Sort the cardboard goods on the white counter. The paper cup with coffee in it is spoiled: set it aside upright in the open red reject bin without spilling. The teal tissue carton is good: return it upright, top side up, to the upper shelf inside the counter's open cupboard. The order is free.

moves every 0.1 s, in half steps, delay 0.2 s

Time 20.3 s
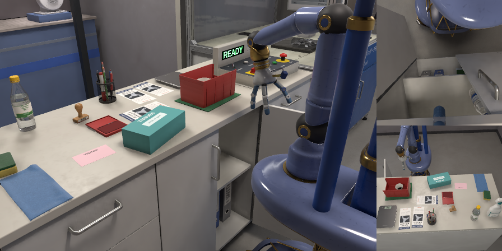C526 R575621542523595479404517477142t500418646i571541646m429541647e601534490

hold
Rt500497499i503502499m497501499
Rt500489493i510506494m490506493
Rt500479486i518510488m482510487
Rt500477483i520512484m479512484
Rt500484487i516509487m484509487
hold
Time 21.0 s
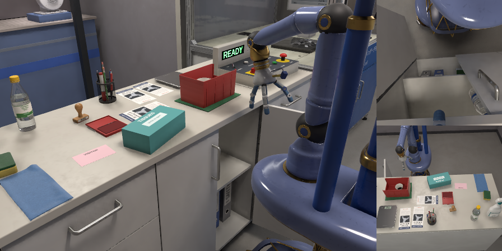C526 R575621542523595478404517477142t500403637i583548639m417548639e601534491

hold
hold
R478496498501496504500t500501501i499499501m502499501
R452490495500490508500t500507506i493496505m507496505
R426486491497484512500t500505504i496498503m501500500
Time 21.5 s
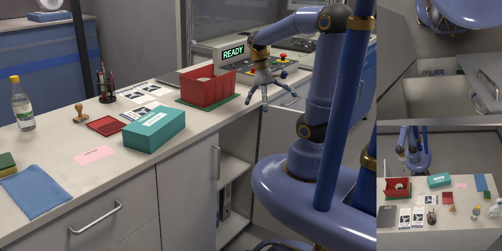C526 R574621542522595479404517476142t500391627i596555629m405555629e601534491

R408482488496478515500t500502502i497498503m503498503
R399482488497478518500t500503502i500500499m502499501
R396482487496478520500t500506504i497498501m505497503
R396482487496476520500t500506505i497499501
R396482487496476520500i496498503m503498502
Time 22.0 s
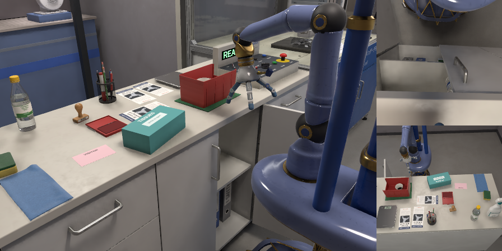C526 R551616539514597480409505460142t500397632i590552633m411551633e595534496

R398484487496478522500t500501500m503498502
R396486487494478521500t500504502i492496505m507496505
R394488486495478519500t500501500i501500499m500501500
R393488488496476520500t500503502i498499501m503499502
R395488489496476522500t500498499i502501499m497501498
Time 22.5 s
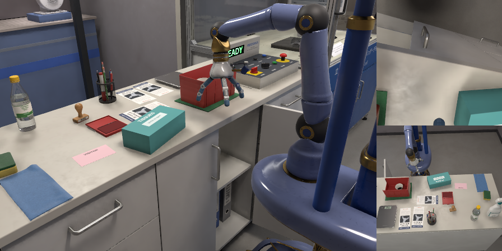C526 R525612536503597478419490442142t500403636i585549636m416548637e587536501

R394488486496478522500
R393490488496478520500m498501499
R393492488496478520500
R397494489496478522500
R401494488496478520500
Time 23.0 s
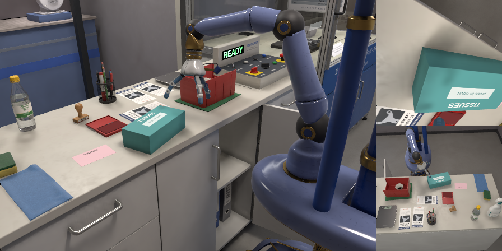C526 R493609531492596473438474426142t500402636i585549636m415549636e568543512

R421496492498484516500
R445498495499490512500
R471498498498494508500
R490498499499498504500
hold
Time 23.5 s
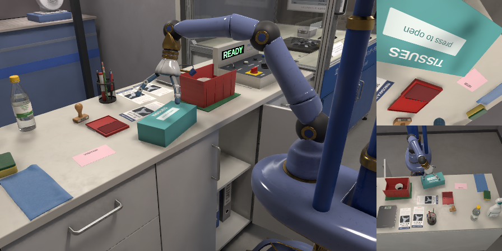C526 R472608529484594469455465418142t500402636i585549636m415549636e557550517

hold
R518504518t500502502i498499502m502499502
R536508533t500502501i495497503m504497503
R549510545t500501501i498499501m501499501
R549516545t500502502i495497503m504497503
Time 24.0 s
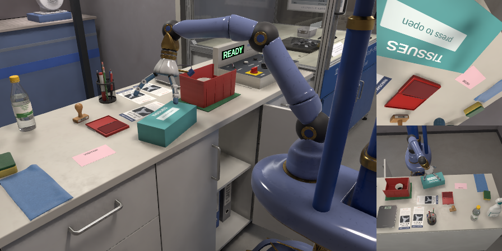C526 R474608531483593469455464418142t500403637i585549637m416549637e560549518

R536532533t500506503i491495505m510495505
R518546516t500503502i497499502m504498503
R507556506t500504503i499499502
R501560502t500503502i498499501m503498502
R500554500t500499500i502501500m499500500
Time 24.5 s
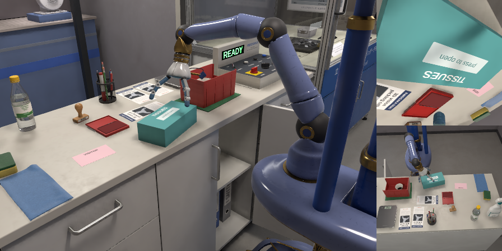C526 R483617539483593468455464418142t500408640i577545641m423544642e564548520

R500544500t500501500i498499501m502499501
R500526500t500506503i492495504m508495504
Rt500501501i501500500m498501499
Ri503501499
Rt500500501i494497503m505497502
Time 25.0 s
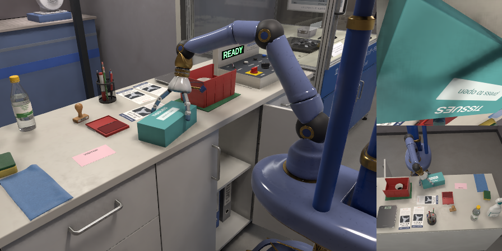C526 R483628540483593468455464418142t500411642i576544643m425543643e562549521

Rt500507504
Rt500510504
Rt500506503
hold
Ri499500500
